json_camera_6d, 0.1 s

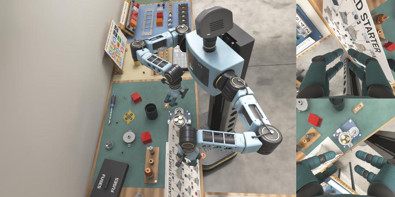R 155 11 1268, 16 58 80, 67 -66 34, 38, tips 19 -27 111, 19 27 111, -19 27 111, -19 -27 111. L 186 274 1072, 16 57 80, -80 -41 45, 9, tips 19 12 131, 19 -13 131, -19 -13 131, -19 13 131. Base. Camera 2124, -16 -58 -80
{"right": {"position": [0.155, 0.011, 1.268], "rotation": [-0.726, -0.480, 0.492, 0.668, -0.662, 0.340], "gripper": 0.038, "thumb": [0.019, -0.027, 0.111], "index": [0.019, 0.027, 0.111], "middle": [-0.019, 0.027, 0.111], "ring": [-0.019, -0.027, 0.111]}, "left": {"position": [0.186, 0.274, 1.072], "rotation": [-0.583, 0.711, -0.392, -0.797, -0.407, 0.446], "gripper": 0.009, "thumb": [0.019, 0.012, 0.131], "index": [0.019, -0.013, 0.131], "middle": [-0.019, -0.013, 0.131], "ring": [-0.019, 0.013, 0.131]}, "base": [0.000, 0.000, 0.000]}

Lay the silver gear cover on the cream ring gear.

{"right": {"position": [0.155, 0.011, 1.268], "rotation": [-0.727, -0.481, 0.491, 0.668, -0.661, 0.341], "gripper": 0.038, "thumb": [0.019, -0.027, 0.111], "index": [0.019, 0.027, 0.112], "middle": [-0.019, 0.027, 0.111], "ring": [-0.019, -0.027, 0.111]}, "left": {"position": [0.186, 0.275, 1.072], "rotation": [-0.584, 0.710, -0.394, -0.797, -0.408, 0.446], "gripper": 0.010, "thumb": [0.019, 0.013, 0.131], "index": [0.019, -0.013, 0.131], "middle": [-0.019, -0.013, 0.131], "ring": [-0.019, 0.013, 0.131]}, "base": [-0.016, 0.005, -0.013]}
